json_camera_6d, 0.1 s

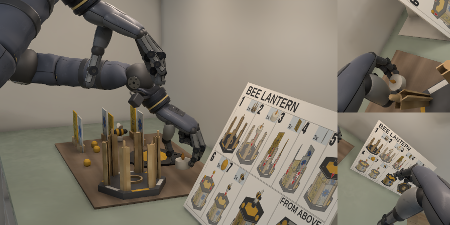R -78 -58 967, 1 98 22, 97 -7 25, 96, tips 15 -12 123, 21 106 124, 4 106 125, -13 107 122, -28 104 102. L 34 113 1359, 3 96 29, -97 -4 22, 29, tips 15 -25 124, 24 -69 125, 6 -69 125, -10 -40 61, -21 -40 55. Camera 470, -1 -98 -22
{"right": {"position": [-0.078, -0.058, 0.967], "rotation": [-0.257, -0.211, 0.943, 0.966, -0.065, 0.249], "gripper": 0.096, "thumb": [0.015, -0.012, 0.123], "index": [0.021, 0.106, 0.124], "middle": [0.004, 0.106, 0.125], "ring": [-0.013, 0.107, 0.122], "little": [-0.028, 0.104, 0.102]}, "left": {"position": [0.034, 0.113, 1.359], "rotation": [-0.222, 0.287, -0.932, -0.975, -0.040, 0.220], "gripper": 0.029, "thumb": [0.015, -0.025, 0.124], "index": [0.024, -0.069, 0.125], "middle": [0.006, -0.069, 0.125], "ring": [-0.010, -0.040, 0.061], "little": [-0.021, -0.040, 0.055]}}

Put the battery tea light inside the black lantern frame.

{"right": {"position": [-0.078, -0.058, 0.966], "rotation": [-0.256, -0.211, 0.943, 0.967, -0.065, 0.248], "gripper": 0.096, "thumb": [0.015, -0.012, 0.123], "index": [0.021, 0.106, 0.124], "middle": [0.004, 0.106, 0.125], "ring": [-0.013, 0.107, 0.122], "little": [-0.028, 0.104, 0.102]}, "left": {"position": [0.031, 0.065, 1.347], "rotation": [-0.199, 0.288, -0.937, -0.980, -0.036, 0.198], "gripper": 0.015, "thumb": [0.016, -0.035, 0.122], "index": [0.023, -0.062, 0.123], "middle": [0.006, -0.063, 0.123], "ring": [-0.010, -0.041, 0.058], "little": [-0.021, -0.040, 0.054]}}
